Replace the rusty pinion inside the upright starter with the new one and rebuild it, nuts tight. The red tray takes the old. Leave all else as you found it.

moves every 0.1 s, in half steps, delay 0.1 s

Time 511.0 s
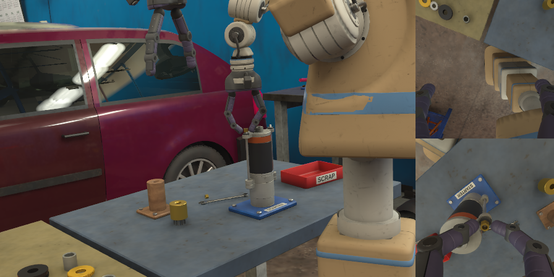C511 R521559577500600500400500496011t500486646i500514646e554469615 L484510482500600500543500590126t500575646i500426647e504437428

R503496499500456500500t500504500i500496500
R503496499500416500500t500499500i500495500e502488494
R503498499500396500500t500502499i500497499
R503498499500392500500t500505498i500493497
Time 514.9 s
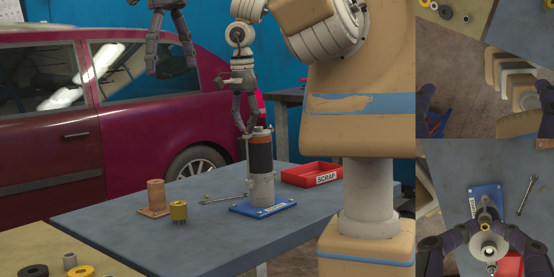C511 R522559577500600500459500591013t500485645i500515646e557457607 L484510482500600500543500590126t500575646i500426647e504437428

R502496501500604500500
R502496501500608500500e498508506
R504496501500608500500
R503496499502608501500t500499500
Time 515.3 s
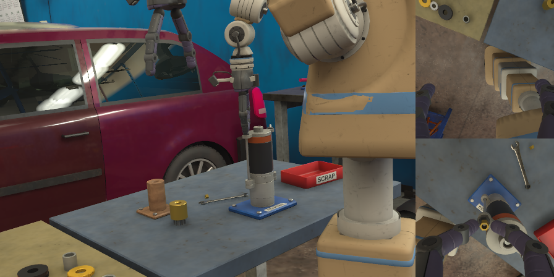C511 R521558577500600499536500593015t500484646i500515646e557459609 L484510482500600500543500590126t500575646i500426647e504437428

R503498499502608501500
R503498499500606500500
R503498499500608500500e498510506
R503496499500608500500
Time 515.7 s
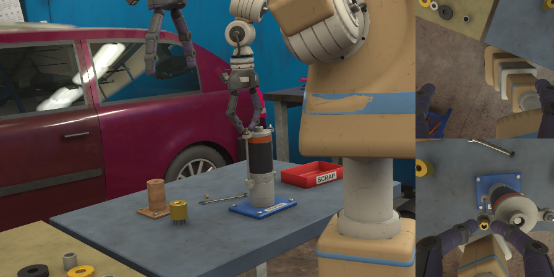C511 R521558577500600500592500539015t500483646i500515646e556461611 L484510482500600500543500590126t500575646i500426647e504438428

R503496499500608500500
R504498499500606500500
R503498499500610500500e497508503
R503498499500610500500
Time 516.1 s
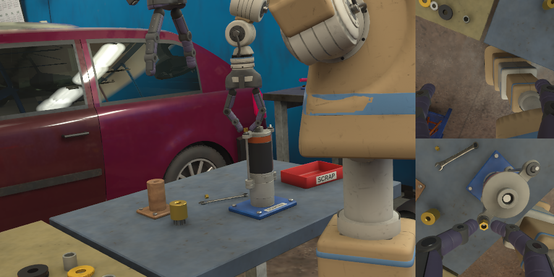C511 R522558577500600500592500461015t500483646i500515646e556463612 L484510482500600500543500590126t500575646i500426647e504438428

R503498499500610500500
R503498499500608500500
R500498500500608500500e495508502
R502498501500610500500
